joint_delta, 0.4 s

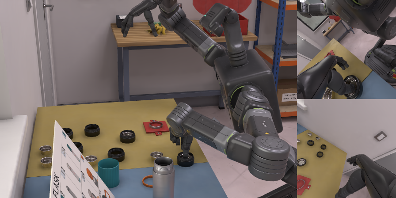R joints 140 34 -64 98 -88 115 -116, 448 -140 345, 0 0 -100, 100 0 0, 96, tips 15 -12 123, 21 106 124, 4 106 125, -13 107 122, -28 104 102. L joints 119 90 -98 138 126 -66 -53, 294 219 22, -1 -8 -100, 10 99 -8, 55, tips 15 -12 125, 24 -82 125, 6 -82 125, -10 -40 66, -21 -39 60. Torso joints 124. Base. Camera 424 1617 794, 0 -93 -38, -100 1 0

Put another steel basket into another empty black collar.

L524479541466523481562501t499501499i500500500m500499500r500500500l500500500 B500500500
